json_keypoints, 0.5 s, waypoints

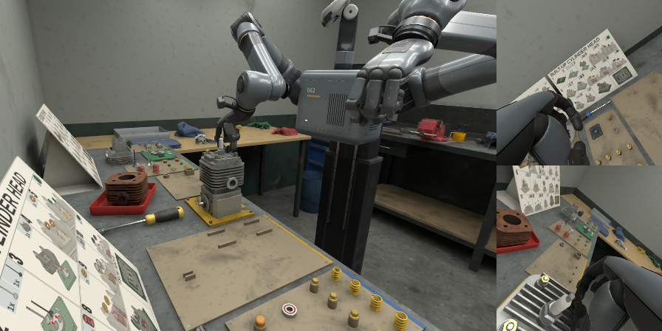R 505 -74 175, 0 -1 -100, -15 -99 1, 0, tips 16 35 107, 25 55 109, 6 45 64, -13 42 57. L 540 374 318, 0 0 -100, -100 -1 0, 6, tips 17 -30 108, 25 -62 109, 6 -44 75, -13 -40 66. Base. Camera 977 584 379, -62 -73 -29, -77 64 4
{"right": {"points": [505.0, -72.6, 295.5, 507.0, -64.4, 175.3, 503.9, -84.1, 175.6], "thumb": [16.1, 34.9, 107.1], "index": [24.7, 55.4, 108.8], "middle": [5.6, 44.6, 63.8], "ring": [-13.5, 41.8, 57.1]}, "left": {"points": [539.6, 373.4, 437.5, 526.6, 373.9, 317.5, 552.8, 374.0, 317.5], "thumb": [17.2, -30.5, 107.8], "index": [25.3, -62.4, 109.5], "middle": [5.6, -43.9, 74.6], "ring": [-13.1, -40.1, 66.3]}, "base": [0.0, 0.0, 0.000]}

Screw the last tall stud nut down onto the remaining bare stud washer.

{"right": {"points": [505.3, -72.1, 295.3, 508.2, -64.4, 175.2, 503.7, -83.9, 175.5], "thumb": [18.0, 44.1, 103.6], "index": [23.8, 46.1, 103.6], "middle": [5.6, 44.7, 63.4], "ring": [-13.2, 41.2, 57.6]}, "left": {"points": [539.0, 374.2, 437.7, 526.2, 374.5, 317.7, 552.1, 374.6, 317.7], "thumb": [17.3, -30.5, 107.8], "index": [24.9, -61.6, 109.4], "middle": [5.6, -43.3, 74.5], "ring": [-13.3, -40.1, 65.7]}, "base": [0.1, 0.1, 0.000]}
